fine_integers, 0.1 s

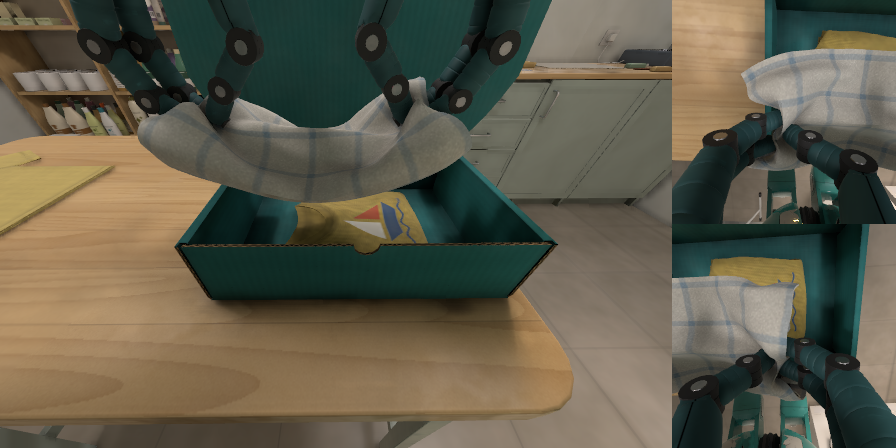R 391 -71 167, 6 -1 -100, 0 -100 1, 0, tips 0 -16 144, 12 -1 146, -12 1 145. L 390 103 166, 5 0 -100, 0 -100 0, 0, tips 0 7 143, 12 -6 149, -12 -13 144. Base. Head 0 40. Camera 193 0 209, 77 0 -64, 0 -100 0
39071,-7055,16724,31278,-54,976,0,0,-1569,14406,1152,-77,14562,-1152,116,14546,38958,10319,16577,-31395,58,-737,19,0,743,14332,1152,-641,14853,-1152,-1331,14367,0,0,0,1,6979

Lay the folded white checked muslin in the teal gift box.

39043,-7052,16754,31278,-54,980,0,0,254,13537,1152,-1502,13725,-1152,-1219,13803,38954,10325,16589,-31397,59,-739,0,0,-834,13516,1152,1572,13710,-1151,-822,14167,14,-812,-2,1,6972
